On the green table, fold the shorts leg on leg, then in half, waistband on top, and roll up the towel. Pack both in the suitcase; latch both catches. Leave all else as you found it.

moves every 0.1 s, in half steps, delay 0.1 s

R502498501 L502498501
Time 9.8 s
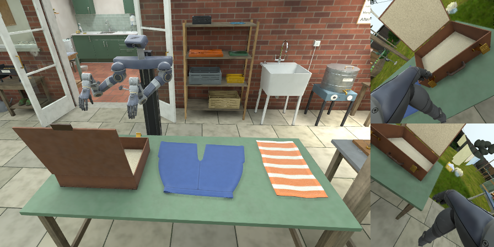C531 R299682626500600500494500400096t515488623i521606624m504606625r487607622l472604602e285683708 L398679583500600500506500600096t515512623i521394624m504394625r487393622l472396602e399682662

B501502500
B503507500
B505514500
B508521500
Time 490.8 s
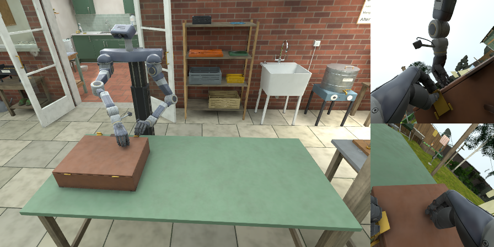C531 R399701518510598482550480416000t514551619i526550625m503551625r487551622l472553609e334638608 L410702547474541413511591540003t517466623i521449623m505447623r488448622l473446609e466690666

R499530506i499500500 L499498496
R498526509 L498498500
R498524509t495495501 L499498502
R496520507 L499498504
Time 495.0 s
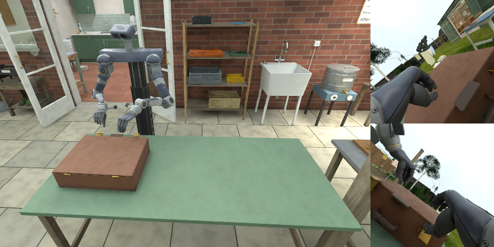C531 R344693571516563424513422439048t514515625i521578626m504579626r487579622l472581609e292686694 L388688540473587458547550573005t515462624i521442625m504441625r488443622l472441609e461681634

R487526507491502498500e488492501 L442504472509504494500t499503502i500502501m500503501r500505500l500506500
R486524503487502497500e465484481 L442504479507504494500t500500502i500503501m500504501r500505500
R490524500485500497500e455478463 L443504485505504495500l501503500
R491528496485500497500e459480454 L446506490505502495500t500498500i500503500m500502500
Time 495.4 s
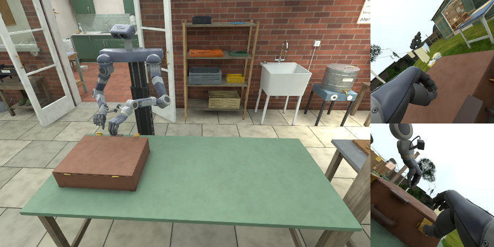C531 R340699572515555418510416446053t514513625i521581626m504581626r487581622l472584609e290684695 L373689532477591467552541575000t515460624i521446625m504446625r488448622l472446609e454673621

R490528492485502497500e473486453 L447508492505502497500t501487495i499508497m500504498
R492526492487502497500e489496461 L447512492505502497500t503476489i499514494m501507496
R494526491489502498500 L447512494505502497500t504471485i499517492m501508496
R494522491492502500500 L450512495503502497500t503481492i499513495m500505498
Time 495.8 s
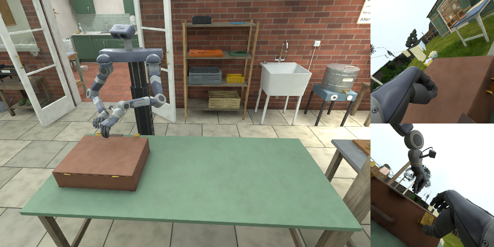C531 R338705570516545412508411456053t514513625i521581626m504581626r487581622l472584609e284681686 L361691529479594471555535576000t514456623i521448626m504449625r488449622l473447609e445667614

R496514493494502499500 L456512496503502497500t502491496i500508497m500502499
R498508492 L462514496t502500499i503503499m499500500
R499504488 L473512498501500498500t501501499
R501502485 L484512500
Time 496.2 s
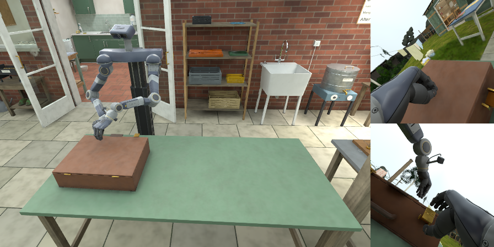C531 R337709568515541410507409460053t514513625i521581626m504581626r487581622l472584609e285682682 L350695528481595475557532576000t514456623i521448626m504449625r488449622l473447609e435664610

R502500483 L492512500
R500498482 L496514501i500502500
R500498484 L499514502m501500500
R501498485 L499512502
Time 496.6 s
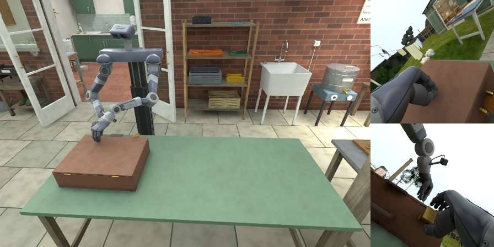C531 R336709564515541410507409460053t514513625i521581626m504581626r487581622l472584609e286683679 L347698528482595475557531576000t514457623i521448626m503449625r488449622l473447609e432663610

R500500490 L499510502t501498500
R501498494 L501508504
L503506503
L503506503t501491497i499506497m500502499
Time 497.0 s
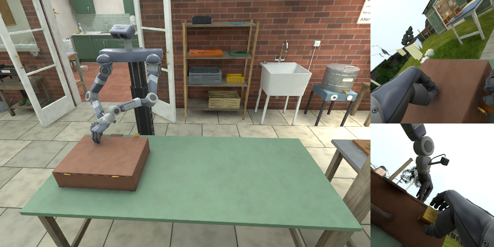C531 R336709561515541410507409460053t514513625i521581626m504581626r487581622l472584609e286683677 L347700528482595475557531576000t514457623i522448626m504449625r488449622l473447609e431664611

L502508501t502481491i499512494m500505497
L502510501t504473486i498516492m500508496
Lt504476487i498515493
L502506501t503484492i498511495m501505498
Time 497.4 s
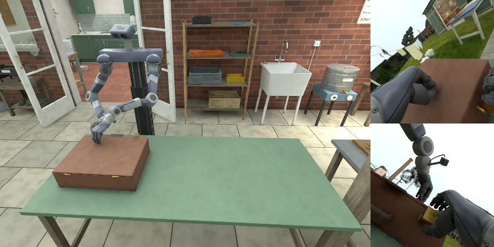C531 R336709561515541410507409460053t514513625i521581626m504581626r487581622l472584609e286683677 L347701528482595475557531576000t514453621i523449625m504450624r488449622l473447609e431664611

Lt504478488i497515493m501507497
Lt503485492i495509496
Li497511494m501506497
Li500513494
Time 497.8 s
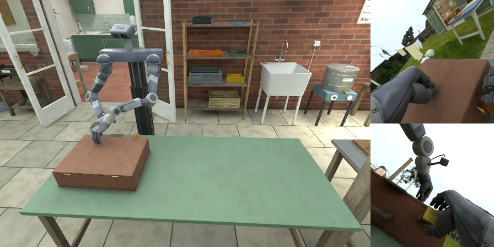C531 R336709561515541410507409460053t514513625i521581626m504581626r487581622l472584609e286683677 L347701528482595475557531576000t513445618i520452624m503450624r488449622l473447609e431664611

R502496500 Lt504486493
R503490497i500499500m500499500r500499500l500499500 Lt503487492i498511495
R503484495e506504501 Lt503495497i502508498m501505499
R501484494t501502500i500498500m500498500r500498500 L502506501t502503501i502503500m501503500
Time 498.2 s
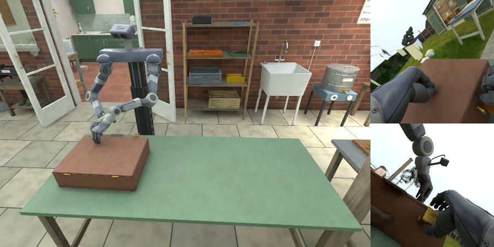C531 R336708561515541410507409460053t514513624i521581626m504581626r487581622l472584609e286683677 L347701528482595475557531576000t513444618i520452624m503449624r488449622l473447609e431664611

R501486496t501505500r500494500l500494500 Lt499511503i499497501m500500501
R500488498498502500500t501511499i500496499m500498499 L503508503t498510503
R499490496t501519498i500492499m500496499 Lt498509502
R501490494t502525495i500489498m500494499 Li500499500
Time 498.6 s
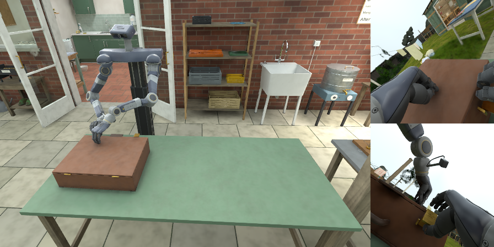C531 R336705559514541410507409460049t515515624i521579626m504579625r487576622l472579610e287683677 L347701527482595474557532576000t514448618i523451625m504451624r488449622l473447609e431664611

R501490494t501521495i500491499m500495499 Lt498508502i501498501
R501488494500502500500t501511497i500496499
R501486496t500507499i500494500m500493500r500496500l500496500 L503510505t497508502i502497501
R501486498t500505499m500494500r500492500l500492500 Lt497508502
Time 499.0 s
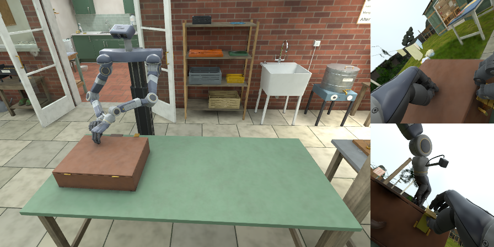C531 R336704557513541410506409460021t516535621i521568624m504573624r487575622l472577609e287684676 L346701527482595474557532576000t514448618i524452625m504451624r488449622l473447609e431664611

R501488496t501511497i500493499m500494500 Lt496508501
R501490496t501510496m500497499 Li502496501
R501492498t501509497i500499499 L503512505t496508502
R500492500500502500500t501507498i500501500m501500500 L503514505
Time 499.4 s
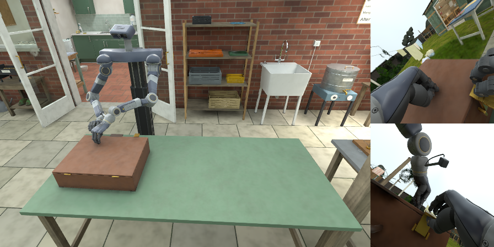C531 R336702555513541410506409460014t515535622i521561623m504567624r487568622l472570609e287684675 L346701527481595474557532576000t514449616i524452625m504451624r488449622l473447609e431664611

Rt501511496i499500500m500499500
R500494502t502516494i500496499m500498500 L506516507
R500496502t502514495i500498500m500499500 L503518505
Rt502516493i500497499m500499499 L503520505
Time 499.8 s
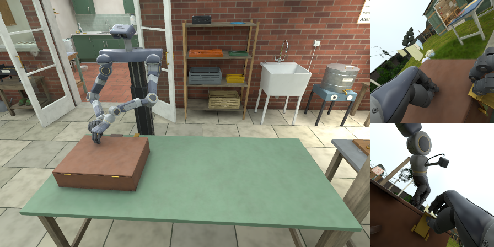C531 R336702555513541410506409460013t516535622i520561623m504565624r487567622l472569609e288684675 L346701527481595474557532576000t514450616i525453625m504452624r488449622l473447609e431664611

R500496502500502500500t501512495i500501500m500501500 L506522507
Rt502517493i500498499m500499499 L506524507
Rm500499500 L506526507
R502494500t502522491i500492498m500493499r500494500l500494500 L506528507t496508502
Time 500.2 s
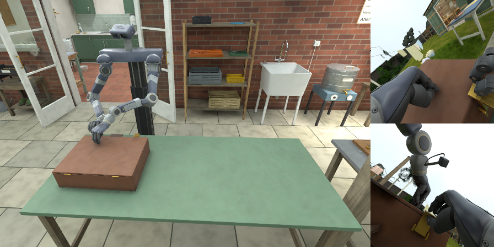C531 R336702555512541410506409459011t516536622i521559622m504565623r487567622l472569609e288684675 L346701527481595474557533575000t514450616i524453625m504452623r488449622l473447609e431664611

R501494498 Lm499497503
R501494496t502523491l500494500
R500494492t502524490i499495499m500497500r500496500l500496500
R500494490i499494499m500497500
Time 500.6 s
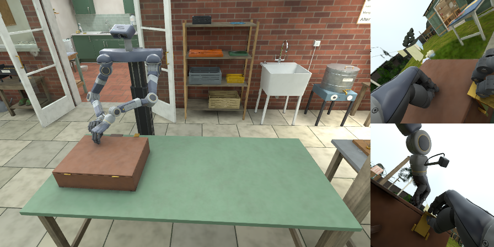C531 R336702555512541410505409459005t516536622i521555622m504558622r487562622l472564610e289684675 L346701527481594473557533575000t514450616i524453625m503452623r488449622l473447609e431665611

R499494488t503525490r500497500l500497500
R499496486t503526489i500493497m500497499
R499496486t503527489i500493497r500497500l500497500
R499496486i500492497m500497500 L503528505m500498502
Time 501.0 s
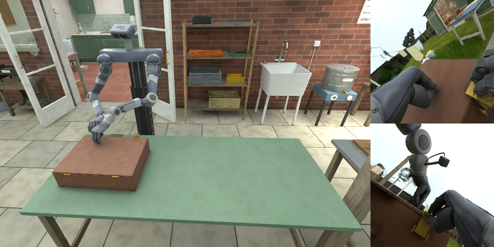C531 R336702554512541410505409459004t516536623i520554623m504556622r487558622l472560610e289684674 L346701527481594473557533575000t514451616i524453625m503451623r488449622l473447609e431664611

R499498488498500500500t503528488
hold
Ri500492497m500497499r500499500l500499500 Lm501500501
Rt503529488i500491497
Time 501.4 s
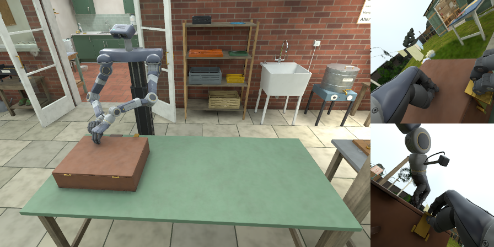C531 R335702553512541409505409460003t516536623i520553623m504555623r487556622l472558610e289684673 L346701527481594473557533575000t513452616i524453625m503449624r488449622l473447609e431664611

L504528507m501501501
R503498493 L503526505
R503498495 L503524503t498502501i500497501
R503498497 L501522504t499494499i499501500m500504500
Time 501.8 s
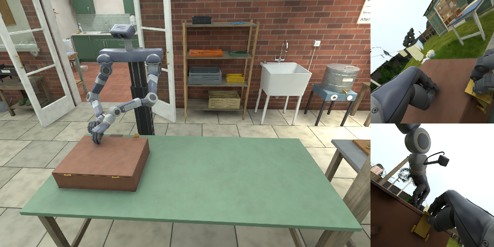C531 R335702553512541409505409460003t516536623i521553623m504555623r487555622l472557610e289684673 L347701527481594473557533575000t511457618i525451625m504448624r488449622l473447609e431664611

R504498501 L503520505t500486494i498506497m500506499
R503496503 L503518505t499494498i498503499m500503500
L503516505504500499500t498503501i498499501m501501501
R505496505 L506514507t498503500m501500501
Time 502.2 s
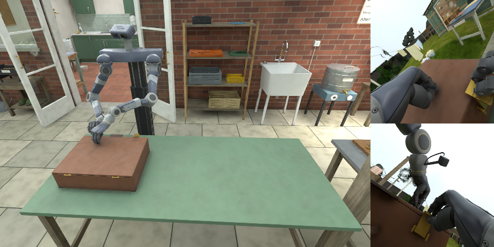C531 R335702554512540409505408460003t515537624i521554624m504555623r487555622l472557610e288684674 L346701527481595474557532576000t511455618i524453625m503450624r488449622l473447609e431664611

hold
R503496505 L503514505
Li500499500
hold
Lt499500500i500499500
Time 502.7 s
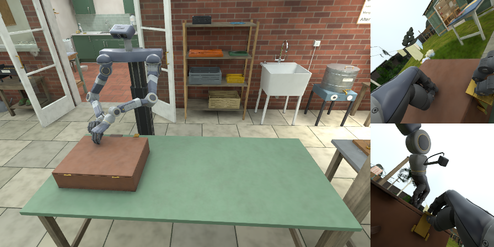C531 R335702554512540409505408460003t515537624i521554624m504555623r487555622l472557610e288684674 L347701526481595474557532576000t511457618i522452625m504450624r488449622l473447609e431664611

Rt503524490
Rt501512496i500496498m500498499 L504510507t499501500i501497501m500499501r500499500l500499500
Rt500499500i500501500m500501500 L504504507t499505501i501494502m500496501r500496500l500496500
Rt500499500i500502500m500502500r500502500l500502500 L504492507t499510501i500490502m500492501r500492500l499492500
Rt500501499i500501500m500501500r500501500l500501500 L501478506i501489502m500493501
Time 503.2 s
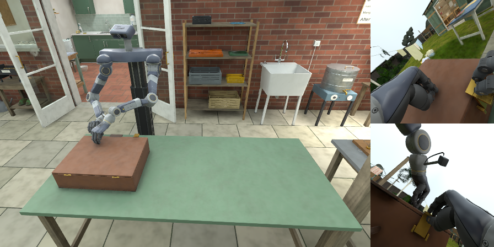C531 R335702554512540409505408460004t515535624i521554624m504555623r487555622l472557610e288684674 L347701527481595474557532576000t510459618i522453625m504448625r488448622l473446609e431664611

R503500503t501501499i500502500m500502500r500502500l500502500 L500466502t501509502i500488502m500492501r500493500l500492500
Rt501501499i500502500m500502500r500502500l500502500 L503464503t502503502i499496499m500497500r500497500l500496500e506482488
Rt501493500i500509501m500509501r500508499l499511500e507506503 L505466503t503504502i499489500m500495499r500495500l500494500
R501500506t500496500i500505501m500504501r500507500l500507500 L507472504t502500502i500496498m500499499r500498500l500499500
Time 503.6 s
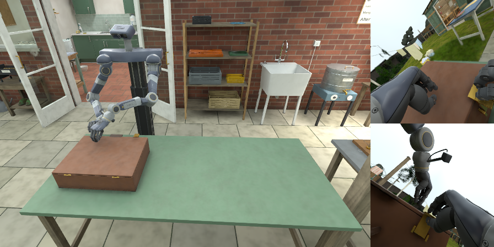C531 R335702554512540409505408460009t515533624i521556624m504557623r487557622l472559610e288684674 L347695527481595475557531576013t510469620i522444627m504440626r488439621l472437609e432662609

R501498514t500490500i500510501m500509501r500511500l500510500 L514472509498498500500t502504502i500489500m500494500r500494500l500495500
R501498520t500498500i500504501m500503501r500504500l501503500 L528472516498496500500i500495500m500496501r500496500
R498498527t500494500i500508501m500508501r500507500l501507500 L540474523499494502500t501505501i500492500m500494500r500494500l500494500
R499496531t500499501i500503501m500503501r500502500l500502500 L550474527499492502500t501502501i500497500m500497500r500497500l500497500
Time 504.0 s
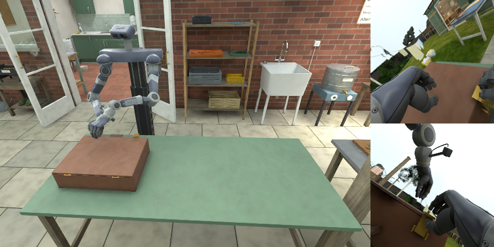C531 R335702556512541409505409460026t515525624i521566625m504566624r487568622l472570610e288685677 L350689529482595474556532577022t513472623i521435626m504435625r488434622l472433609e436662609

R499496533t500495500i500507500m500507500r500506500l500506499 L559474532498492500500t501505501i500494500m500495500r500495500l500494500
R501496531t500499500i500502500m500501500r500501500l500501499 L564476536498492500500t501502501i500498500m500498500r500498500l500498500
R500494525502500500500t500494500i500506500m500506500r500506500l500506500 L566478538497490503500t501505501i500494500m500494500r500494500l500494500
R499492523504500501500t500498500i500501500m500501500r500501500l500501500 L567482540497490503500t501501501i500499500m500499500r500499500l500499500e545528537
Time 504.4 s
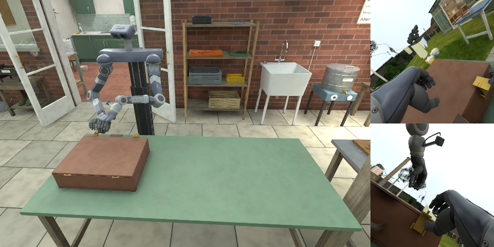C531 R335701563512541409505409460035t515522624i521572625m504572625r487572622l473575609e286683682 L362684535482594471550534579032t514477624i521430626m504430625r488429622l472427610e446668615

R497488521507500503500t500494500i500506500m500506500r500506500l500506500 L565486540498490500500t501506500i500494500m500494500r500494500l500494500e542526538
R499484523511500502500t500499500i500501500m500501500r500501500l500501500 L562488539498490500500t501501500i500500499m500499500r500499500l500500499e534526539
R499480523515500501500t500494500i500506500m500506500r500506500l500506500e492490527 L558492538496492501500t500507500i500493500m500493500r500493500l500494500e531528544
R497478523517500502500t500499500i500501500m500501500r500501500l500501500e487486522 L556496536496492501500t500501500i500499500m500499500r500499500l500499500e525530547
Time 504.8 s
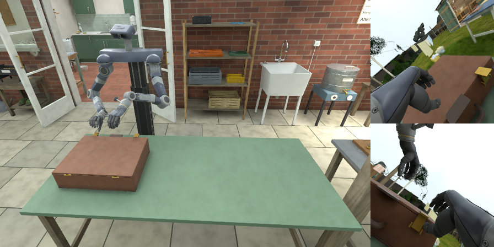C531 R334699568511546412506411455044t515518624i521576626m504576625r487577622l472579609e285682688 L377680544483593467543537582041t515481625i521425626m504425625r488425622l472423609e455675624

R497476523519500504500t500494500i500506500m500506500r500507500l500505500e489488523 L557498540497490503500t500507500i500493500m500493500r500493500l501495500e520532553
R499474521519500504500t500499500i500501500m500501500r500501500l500501500e490488519 L557498544497490503500t500501500i500499500m500499500r500499500l500499500
R499472521519500502500t500493500i500506500m500507500r500507500l501504500e476478503 L560498548494490501500t500507500i500493500m500493500r500493500l500493500
R498470519521500501500t500499500i500501500m500501500r500501500l500501500e452460480 L563498549494490501500t500501500i500499500m500499500r500499500l500498500
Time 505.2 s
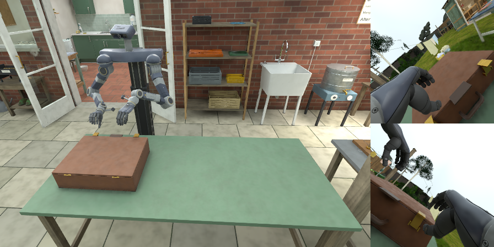C531 R334694573510558419508418443052t515514624i521580626m504580625r487581622l472583609e282679693 L389679552484591463536541584050t515486625i521421626m504420625r488420622l473419609e460683637

R498472519521500503500t500493500i500507500m500507500r500506500l501504500e440446463 L561498550494490501500t500507500i500493500m500493500r500493500l500493500
R500476516521500503500t500499500i500501500m500501500r500501500l500502500 L558500548494492501500t500501500i500499500m500499500r500499500l500498500
R497478515521500501500t500493500i500507500m500506500r500506500l500504500 L556500545494492501500t500507500i500493500m500493500r500493500l500494499
R499480515519500502500t500498500i500501500m500501500r500501500 L551500544496492501500t500502500i500499500m500499500r500499500l500499500
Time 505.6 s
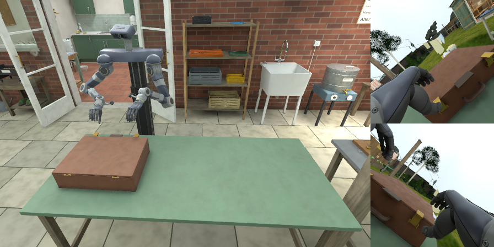C531 R333688577509570429509429430062t515509624i521585626m504585625r487586622l473587609e270668687 L403679563485589457529546584060t515490625i521416626m504415626r487415622l472412609e458691656

R499482513517500502500t500493500i500506500m500506500r500507500l499506498 L544500539496492501500t500508500i500493500m500493500r500493500l500493498
R500484510513500503500t500498500i500501500m500502500r500502500l500502499 L538500532496494501500t500503500i500498500m500498500r500498500l500497499
R500488508509500502500t500494500i500506500m500507500r500507500l500506498 L528500524498496500500t500507500i500493500m500493500r500493500l500494498
R501492504506500501500 L518500516498496500500
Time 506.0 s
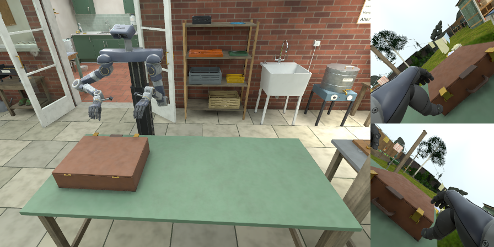C531 R333685580508579439511438422071t515504624i521590626m504590625r487591622l473590609e263656679 L413679571487587452524549584071t515496625i521410626m504410626r487410622l473409608e444697674

L511500510
hold
R501498504
hold
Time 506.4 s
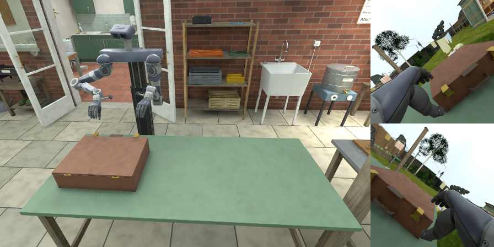C531 R333684580508581441511441420079t515500624i521594626m503595625r487595622l473595607e262654677 L415679573487586451522550584080t515501625i521406626m504406626r487405622l473406607e434697678

hold
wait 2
L502500501
L504500501
hold
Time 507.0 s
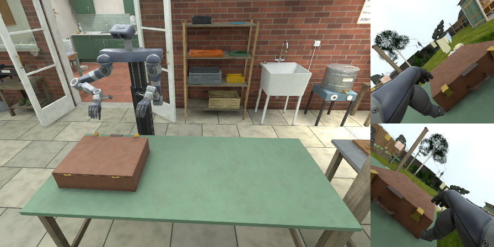C531 R333684580508581441511441420080t515500624i521594626m503595625r487595622l473595607e262654677 L415679573487587452522550584080t515501625i521406626m504406626r487405622l473405607e435697678

hold
hold
hold
hold
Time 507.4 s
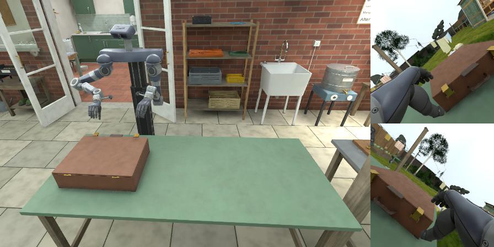C531 R333684580508581441511441420080t515500624i521594626m503595625r487595622l473595607e262654677 L416679572487587452522550584080t515501625i521406626m504406626r487405622l473405607e435697678

hold
hold
hold
hold
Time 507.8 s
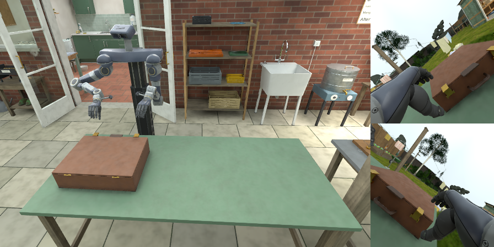C531 R333684580508581441511441420080t515500624i521594626m503595625r487595622l473595607e262654677 L416679572487587452522550584080t515501625i521406626m504406626r487405622l473405607e435697678

done
